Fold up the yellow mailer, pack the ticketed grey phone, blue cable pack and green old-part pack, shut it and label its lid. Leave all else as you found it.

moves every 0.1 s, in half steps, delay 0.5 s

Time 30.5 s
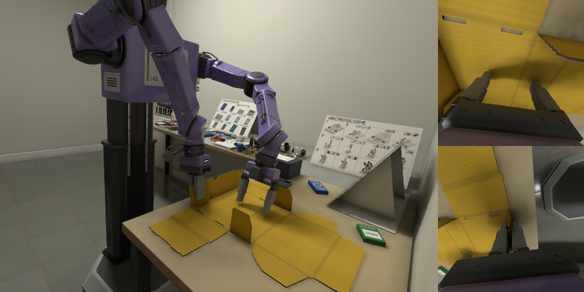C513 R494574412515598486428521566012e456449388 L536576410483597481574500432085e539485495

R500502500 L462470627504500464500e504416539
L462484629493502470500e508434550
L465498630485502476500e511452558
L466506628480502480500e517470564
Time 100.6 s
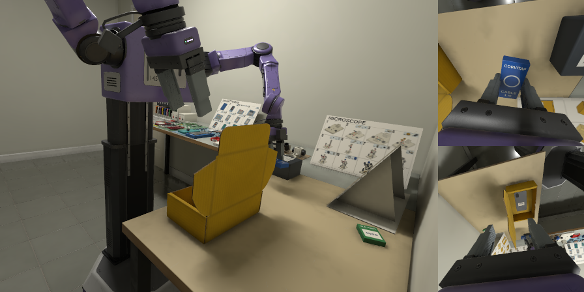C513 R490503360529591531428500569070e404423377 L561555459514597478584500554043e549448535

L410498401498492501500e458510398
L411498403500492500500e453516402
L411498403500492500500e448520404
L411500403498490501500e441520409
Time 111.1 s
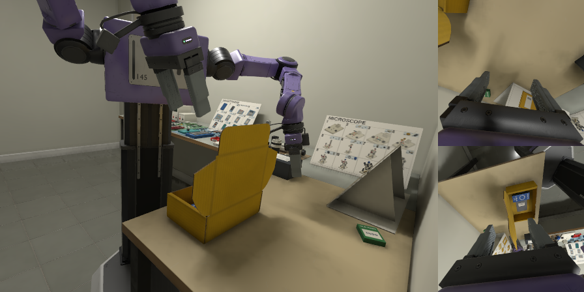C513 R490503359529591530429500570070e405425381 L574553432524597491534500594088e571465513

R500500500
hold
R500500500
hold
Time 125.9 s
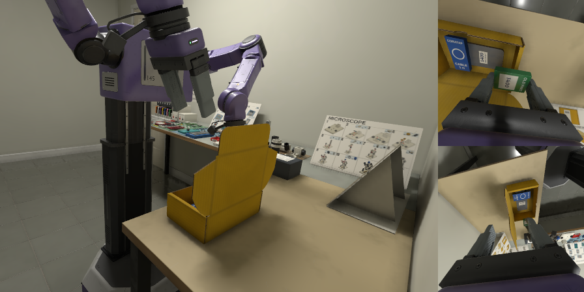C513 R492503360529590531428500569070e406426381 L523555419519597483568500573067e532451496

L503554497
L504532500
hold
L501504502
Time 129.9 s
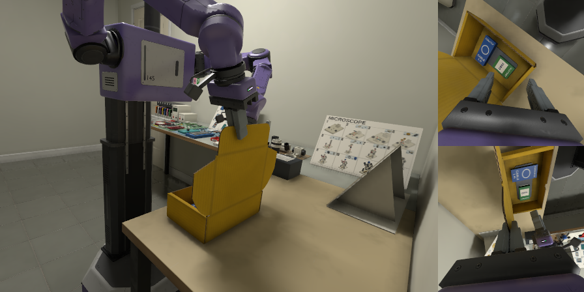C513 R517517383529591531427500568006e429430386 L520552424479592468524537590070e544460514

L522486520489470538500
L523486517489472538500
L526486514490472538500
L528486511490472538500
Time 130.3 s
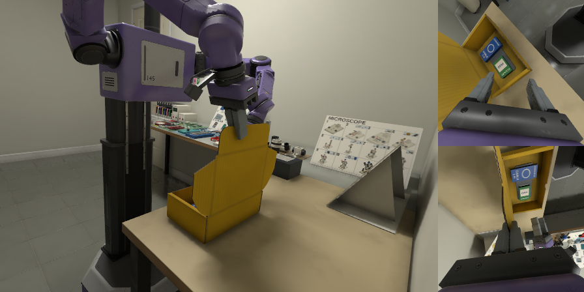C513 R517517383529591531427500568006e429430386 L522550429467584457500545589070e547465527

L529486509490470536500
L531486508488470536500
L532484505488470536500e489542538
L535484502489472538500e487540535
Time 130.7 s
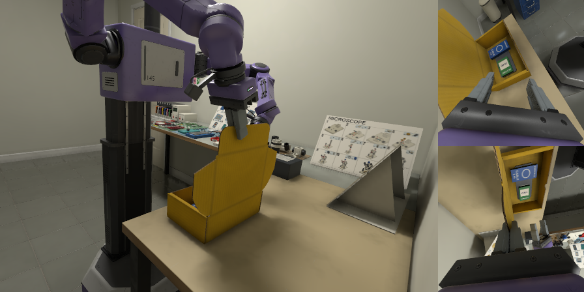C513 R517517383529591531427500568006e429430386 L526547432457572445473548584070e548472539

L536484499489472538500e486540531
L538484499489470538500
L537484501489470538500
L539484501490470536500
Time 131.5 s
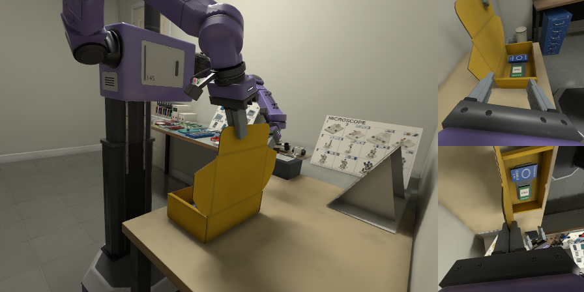C513 R517517383529591531427500568006e429430386 L537542434455543422428534560070e544485552

L572486463489472534500
L582488440493480526500
L585492418495486517500e506526406
L563496400e504522390
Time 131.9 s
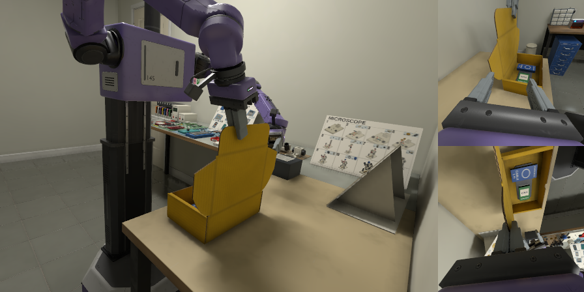C513 R517517383529591531427500568006e429430386 L544539434462528412412520544070e542489556

L531498399
L490498427
L458498462501502497500
L434500501501512497500
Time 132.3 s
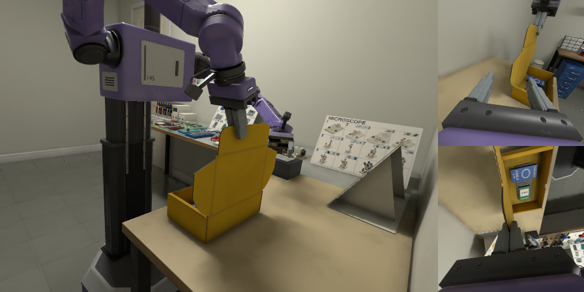C513 R517517383529591531427500568006e429430386 L556537429472516405404503529070e541494551

L422500520500522500500
L420500515500534500500
L427500497500542500500
L439500480500548500500
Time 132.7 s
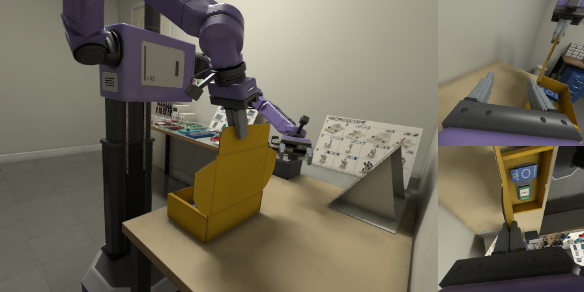C513 R517517383528591531427499568006e429430386 L563536413474514405404499527070e542497534

L448500470500550500500
L451500459500548500500
L447500449499542498500
L449500448501532497500
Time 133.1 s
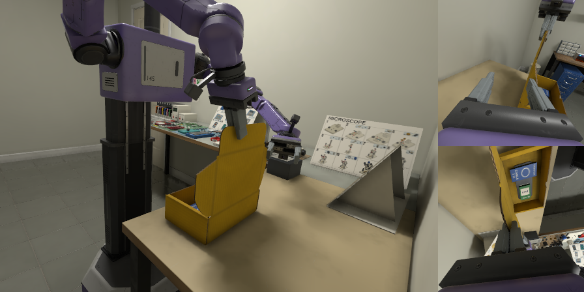C513 R517517383528591531426499567006e429430386 L552536414464514408407500536070e542496536

L458500456501522497500
L473500472
hold
hold
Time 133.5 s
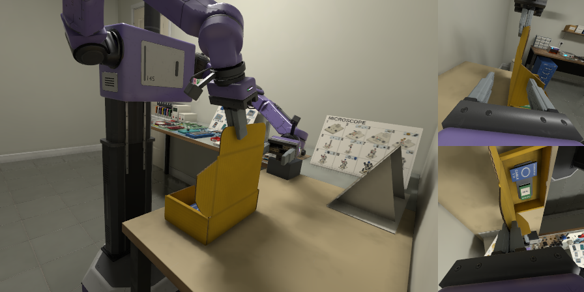C513 R517517382528591531426500568006e429430386 L543536410439513422421500561070e541496522

L499500498500500500460
L499500498500500500460
R500500500 L499500498500498500460
L499500498500498500470
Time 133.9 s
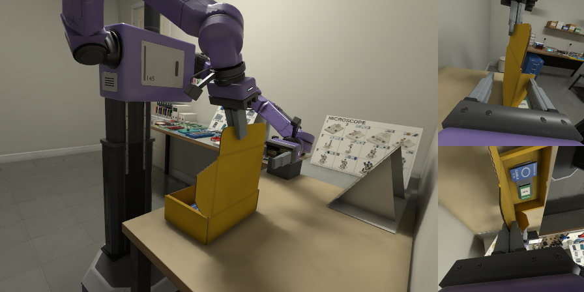C513 R517517382528591532426499568006e429430386 L535537403427514433432500573070e534496506

hold
hold
hold
hold
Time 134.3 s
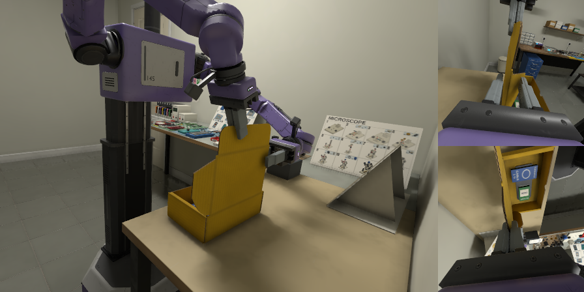C513 R517517383529591531427500568006e429430386 L535537402427514433432500574030e534496505

R500498500499500498539
hold
hold
hold
hold
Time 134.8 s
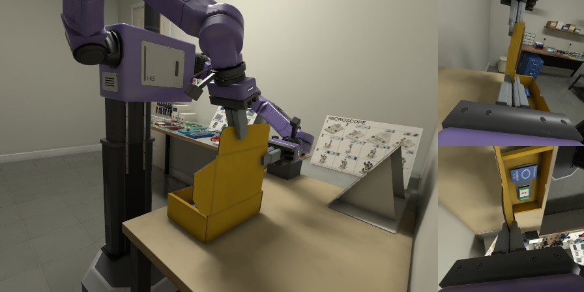C513 R517517383528591531427499568006e429430386 L535537402428514433432500573007e534496505

hold
R497490497
R488472490
R478452476
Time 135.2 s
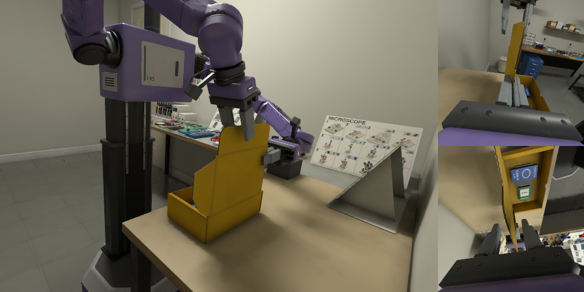C513 R517517383529590531427500568045e429430386 L535537402428514433432500573006e534496505

R467440457
R461454434
R453484408
R454524400504500499460
R456556403509500495460
R463584424515500488475
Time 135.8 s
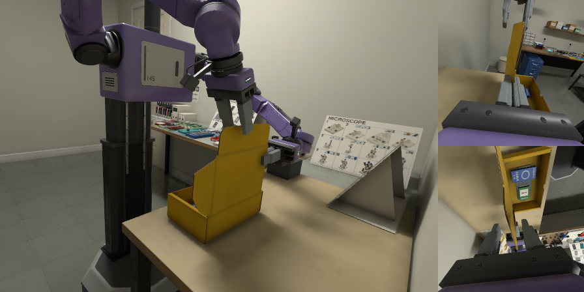C513 R515512380529590531427501568045e426428386 L535537402428514433432500573006e534496505

R469604452522500479500
R475610479523502476500
R473606502521502477500
R465584526515502484500
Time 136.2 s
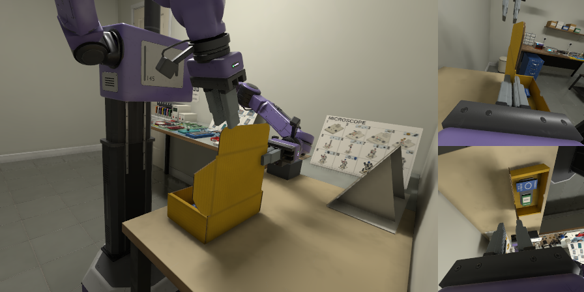C513 R507510365530590532427500568009e420430382 L535537402428514432432500573006e534496505

R453556547
R454528566
R467510583
R486506584
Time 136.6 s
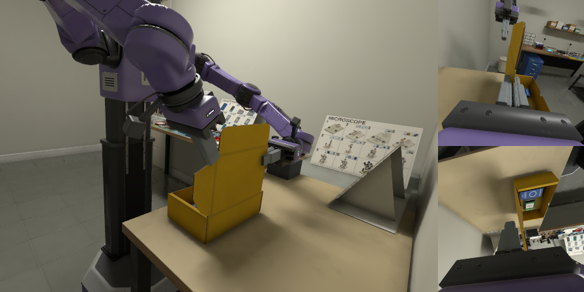C513 R502527357539581543427499568000e417444373 L535537402428514432432500573006e534496505

R505504571
R507504548500498500500 L503500497499494498500
R501504532499498498500 L498500501493494492500
R489508523497500497500 L486502509484498485500
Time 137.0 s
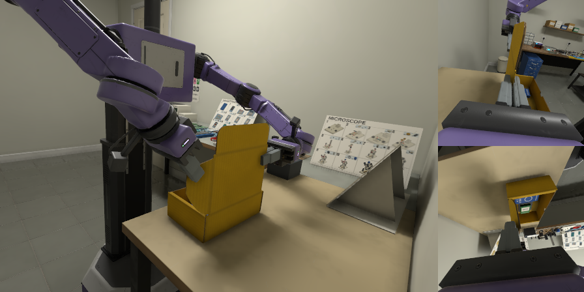C513 R495536364545577546428500569000e408450370 L534537403426514434433501574007e534496505

R480514522495500493500 L477504519476500475500e520506559
R475520524493500492500 L471506526472500470500e521512567
R475526524493500492500 L468508529469500467500
R475528524493500492500 L470512528469500467500
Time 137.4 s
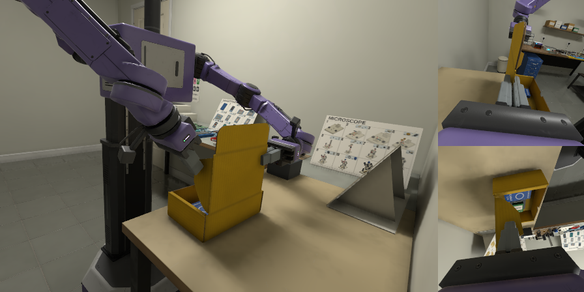C513 R495537375544577546427501569000e405446371 L535537403427514433432501574007e534496505

R477532524493500492500 L469514526469500467500
R478534521493500492500 L471518526469502467500
R480534520491500493500 L471522526467502468500
R481534518493500492500 L472522523469502469500
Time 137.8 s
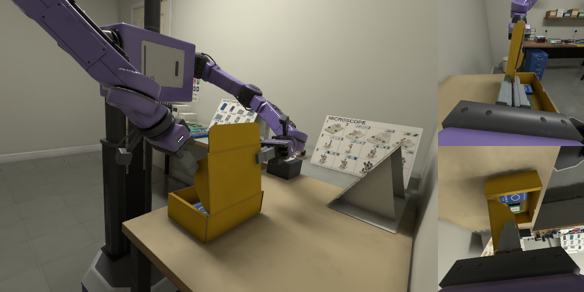C513 R491540379547576544427505569000e402446371 L531537406430515431434521572007e537497514

R485532516493500492500 L476522522473502472500
R490530512493500494500 L481520518476500477500
R492524507494500496500 L485518512480502482500
R496516506 L490512508487502488500
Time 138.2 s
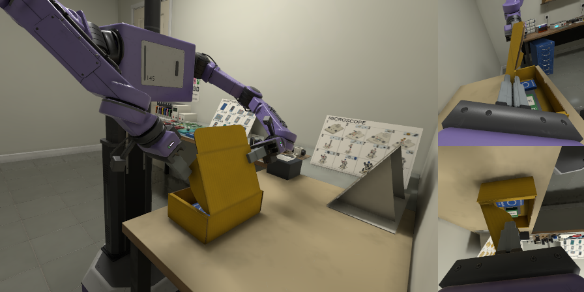C513 R487545383551576540428512568000e397448370 L526540411433516427441547565006e539499524

R497508503499500498500
hold
R500500500
hold
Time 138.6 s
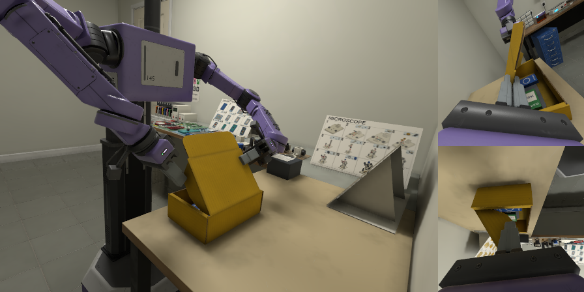C513 R485551386554575537429518568000e394451369 L522543414436515425451567556006e539502530

hold
hold
Re489518498
Re473532497
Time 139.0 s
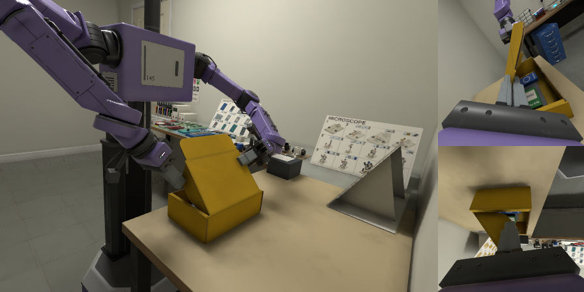C513 R484552386555575537429519567000e394453369 L522544415436515424454571553006e538504532

Re467540497
Re463544499
Re464544501
R492490490
R483474477
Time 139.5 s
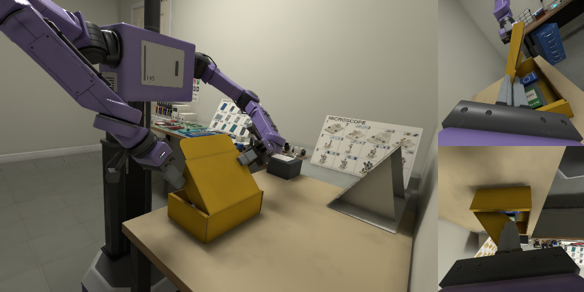C513 R484552386555575537429519567000e393453369 L522544415436515425454571553006e538504532

R476444470495500504500
R475418477491502510500e447474518
R479394491484504514500
R487382505482506520500
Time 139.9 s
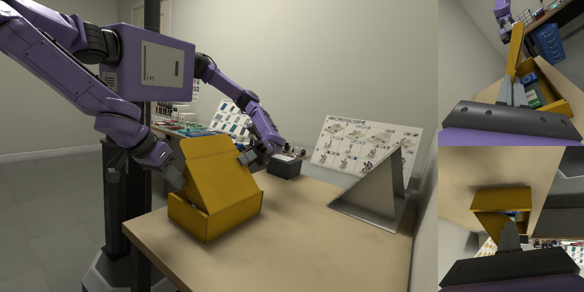C513 R484552386555575537429519567000e387460369 L522544415436515425454571554006e538504531

R504390522479506523500
R522408537477506525500
R547442557476508526500
R568472573477508524500
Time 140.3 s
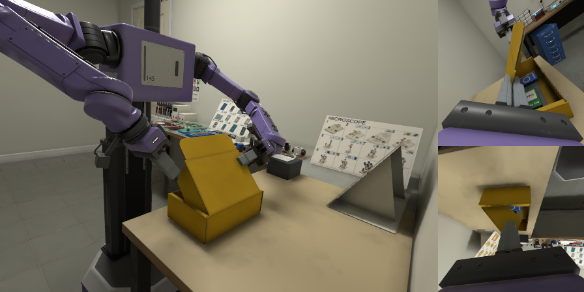C513 R480542382553578534429520567000e379460370 L521544415436515425454571554006e538504531

R579494588477506524500
R585502592478504521500e676406554
R581508592481504518500
R572518591484504514500
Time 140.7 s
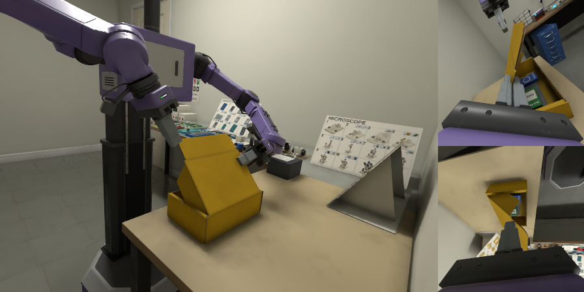C513 R481524385543588521429519568000e377449373 L521544415436515425454571554006e538504531

R549534582488504509500
R526550571492502501500
R506568551490500491500e579482565
R494582530486500484500e576484572
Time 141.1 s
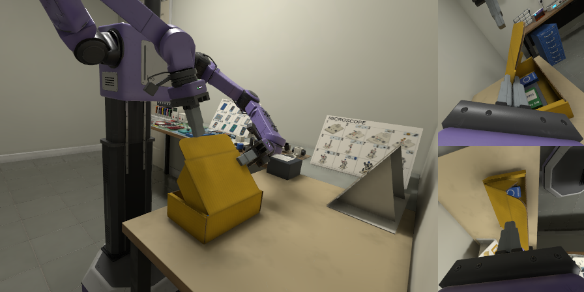C513 R494522400531595506429519568000e404428379 L521544415436515425454570554006e538504531

R495584508480500480500e575500564
R505578492476500477500e565526531
R513556484481498477500e543540495
R513538484485500482500
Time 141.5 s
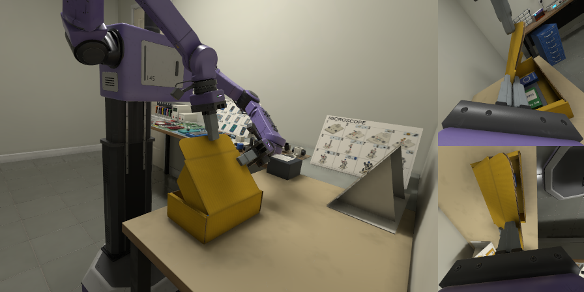C513 R502529414526596498429521568000e427421391 L521545415436515425454571554006e538504531

R508532488489500487500 L496500501497498499500
R502538493490500489500 L491508505488498492500
R498546501489500487500 L487520511478500480500
R493548505489500487500 L482528515473502474500e480534522
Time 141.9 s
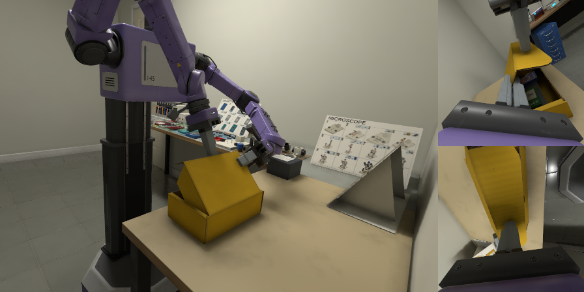C513 R503541416538591486433538564000e439421402 L521545415436515425455572553007e538504531

R490550508492500490500 L480534516469502469500
R488550509 L481538518469502469500
R490544508 L482538515470502471500
R491536505 L485534512476502475500
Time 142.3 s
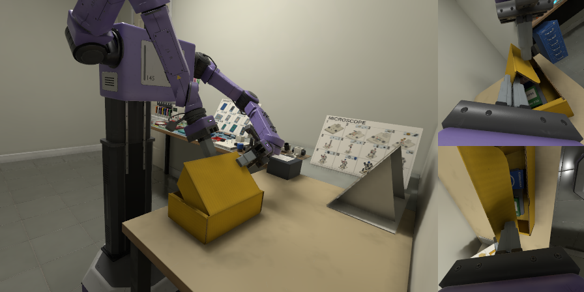C513 R504547415546586480436548560000e443427399 L521546415437515423457575550006e538504532

R494522502 L488524509483502483500
R497510499
hold
R502498495
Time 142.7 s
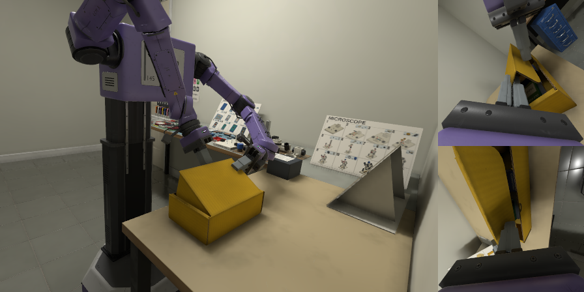C513 R502555417551583476439554558000e447437395 L519551418440513421472589535006e534510536

hold
R502496495
R492486501
R479470508
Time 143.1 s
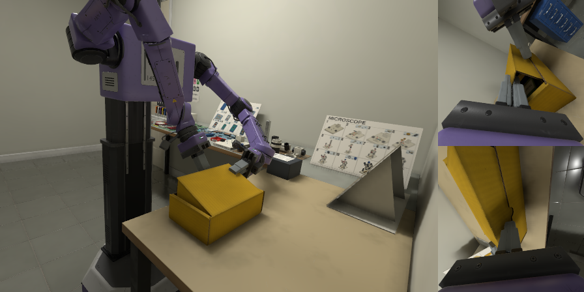C513 R500559418550583477439554558000e449442394 L518554418442511420481594527006e532514537

R478444504
R485424493501502502500
R510430469502504512500
R530454448508506523500
R544486441510506528500
R546506447512506527500
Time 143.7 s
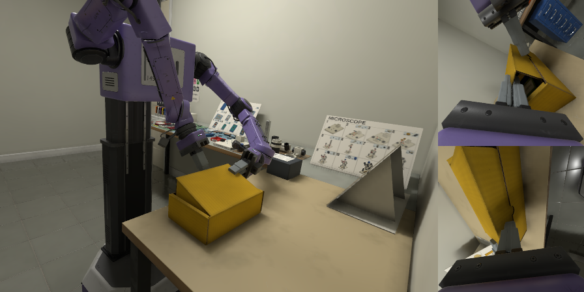C513 R498556419551583476439554558000e448440394 L517555419441511420481594527006e532514537

R533520469509504518500e534496545
R515528488505502509500 L501504502500502500511
R500526500
hold
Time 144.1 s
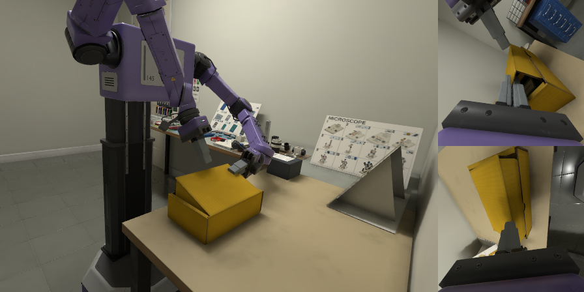C513 R500546414543587477436548561000e442428397 L517555419441511420481594527006e532514537

hold
hold
hold
hold
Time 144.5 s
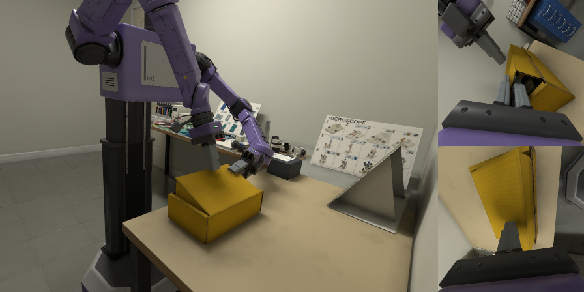C513 R505550409533592481433538564000e447426405 L517555419441511420481594527018e532514537

L511498513
L524496530
R496514501 L541492553
R493528505 L551488569502498499500
R492542507 L551488581508492497500
R492550507 L550486588517486494500e512454596
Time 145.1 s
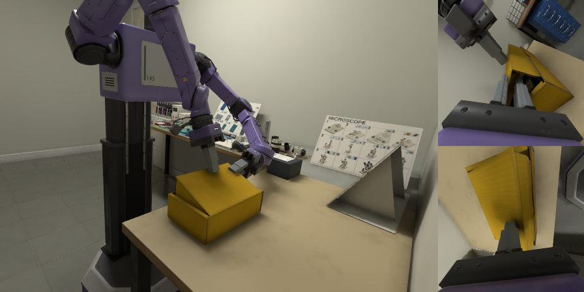C513 R505551409533592481433538564000e447427404 L517555419440511421482594527018e532514537

R494550507 L540486590524478491500
R493542505 L531486589530474489532
R495528504 L523488585534472488500
R496512501 L522486583534472488500
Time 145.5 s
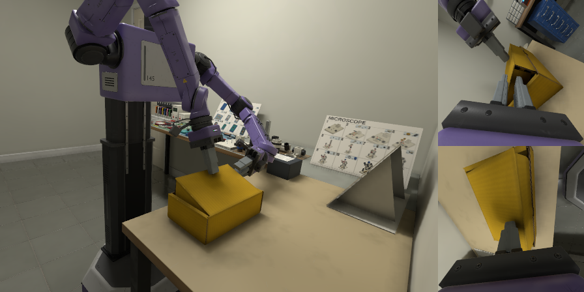C513 R504552409533592481433538564000e448428404 L523554426441511420482594527017e533511543

R497490499 L522486583533472486500
R495470493501500502500 L523486585533472486500
R489446476502500506500 L524488587533472486500
R477428455506500511528e462422529 L526486588533470486500
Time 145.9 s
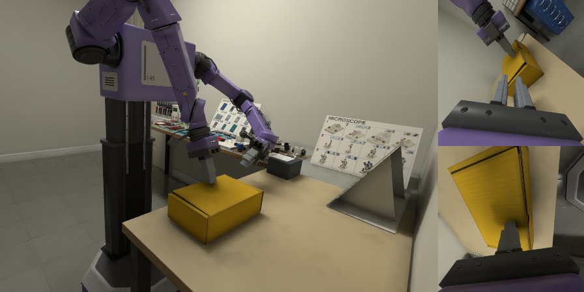C513 R503561410534592481433538564000e451436400 L530552442451525416482591537029e535502560

R471424434508502516500e438434495 L527488590531470486500
R468432420512502521500e412468441 L530488591527468486500
R469448409516502526500 L533492594524466485500
R470460400520500531500 L539494599520462484500
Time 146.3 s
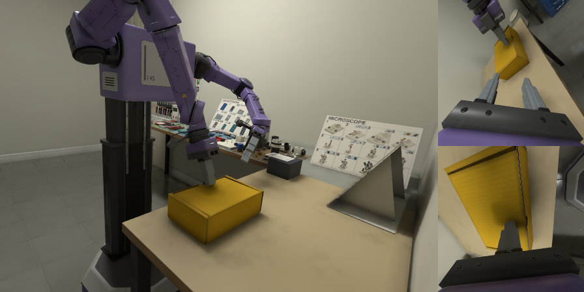C513 R503560410533592481433537564000e451435400 L534550457469545417482583552049e534486575

R471470398520500531500 L544498601515460482500
R475476403520500531500 L550504607508458482500e429452550
R480482422515502524500 L554510606499458481500e431464543
R488486445513502517500 L557512603490460480500e420492544
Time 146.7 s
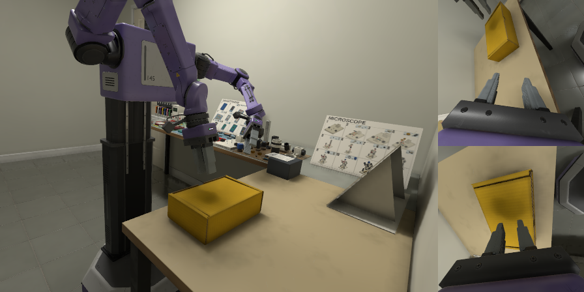C513 R499548400526595484431530566028e441424400 L539547473488562423477574563049e527474587

R493494469506502511500 L556512594484462480500e407530547
Re500508496 L554512589480464480500e389560545
L550514584480464480500
R500498500500500500500 L548516578480466480500
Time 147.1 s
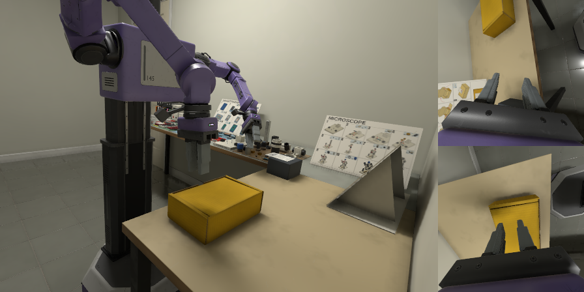C513 R494542383508600495427510568028e427432383 L546547490513569429470571564049e515466598

L539514565481472484500
L528510547487480488500
L517506528493488494500
hold
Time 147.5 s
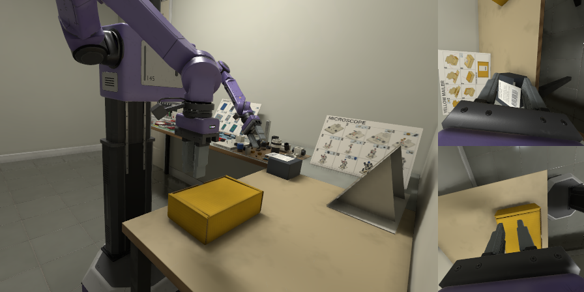C513 R492540375500600501428500569028e425436380 L555548507537561430465579550049e499468606

hold
hold
hold
L510516492
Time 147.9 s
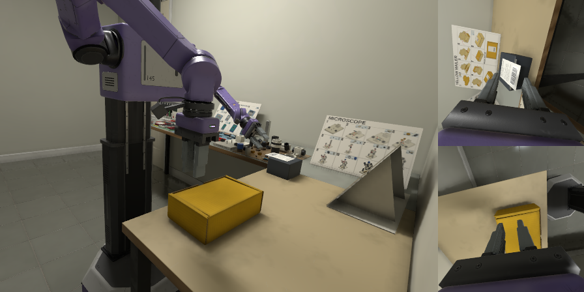C513 R492540375500600501428499569028e425436380 L562551519555548432466587534049e483480608

L519530482
L534538470
L540534464
L538522465500500500500
L531510469
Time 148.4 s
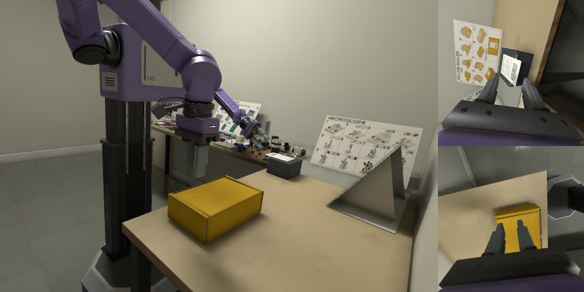C513 R492540375500600501428499569028e425436380 L564551521557547433466588533049e481482608

L518502480
hold
hold
hold
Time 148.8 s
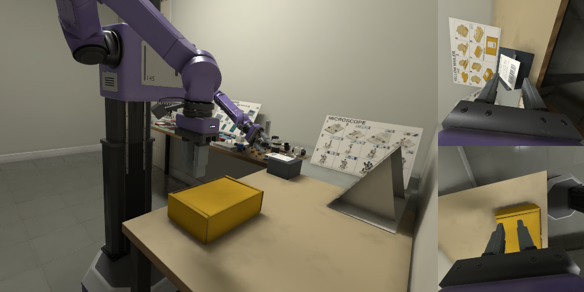C513 R492540375500600500428500569028e425436380 L568557517557547433466588533049e485490606

L501500502500500500460
L500500500500500500460
L500500500500500500465
hold
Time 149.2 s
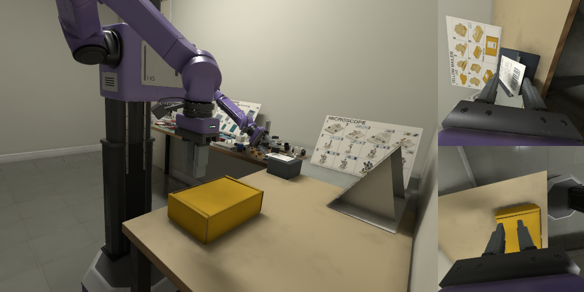C513 R492540375500600500428500569028e425436380 L573558512557547433466588533049e489494603

L500496500
L503486497
L506472493
L511456490
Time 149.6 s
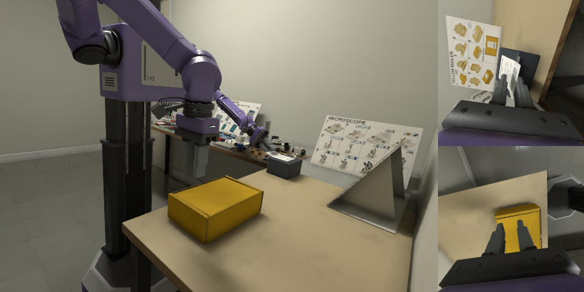C513 R492540375500600500428500569028e425436380 L573558512557547433466588533009e489494603

L513444484
L515434484
L513430484
L511436490
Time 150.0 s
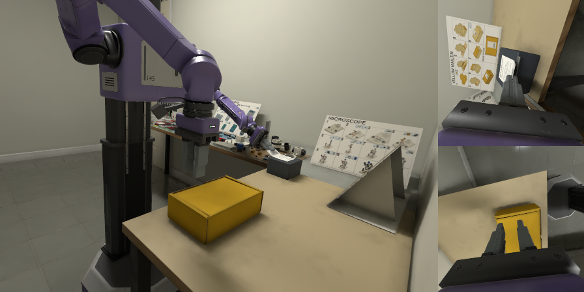C513 R492540375500600500428500569028e425436380 L572558513557547433466588533000e489494604

L506450493
L503470497
hold
hold
